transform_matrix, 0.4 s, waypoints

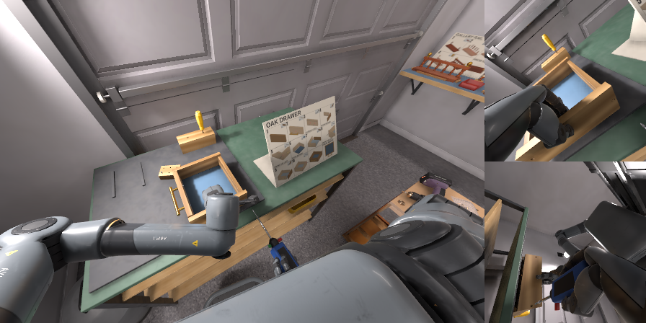R 179 -176 55, 98 18 3, -17 81 56, 34, tips 1 22 121, 25 67 124, 6 78 124, -14 68 121. L 399 -39 95, 1 0 -100, -99 -16 -1, 8, tips 17 -32 123, 24 -57 125, 6 -57 124, -13 -57 120. Base. Camera 124 -26 634, 62 -22 -75, -33 -94 0
right matrix: -0.082 -0.167 0.982 0.179 0.559 0.808 0.185 -0.176 -0.825 0.565 0.027 0.055; gripper: 0.034; thumb: 0.001 0.022 0.121; index: 0.025 0.067 0.124; middle: 0.006 0.078 0.124; ring: -0.014 0.068 0.121
left matrix: 0.160 -0.987 0.011 0.399 -0.987 -0.160 -0.003 -0.039 0.004 -0.010 -1.000 0.095; gripper: 0.008; thumb: 0.017 -0.032 0.123; index: 0.024 -0.057 0.125; middle: 0.006 -0.057 0.124; ring: -0.013 -0.057 0.120
base: 0.000 0.000 0.000

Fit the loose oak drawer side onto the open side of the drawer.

right matrix: -0.082 -0.168 0.982 0.179 0.559 0.808 0.185 -0.175 -0.825 0.564 0.027 0.056; gripper: 0.019; thumb: 0.016 0.066 0.104; index: 0.023 0.044 0.115; middle: 0.006 0.062 0.119; ring: -0.014 0.062 0.119
left matrix: 0.144 -0.989 0.015 0.397 -0.989 -0.144 -0.012 -0.037 0.014 -0.013 -1.000 0.084; gripper: 0.000; thumb: 0.024 -0.075 0.098; index: 0.022 -0.029 0.109; middle: 0.006 -0.041 0.116; ring: -0.013 -0.051 0.118
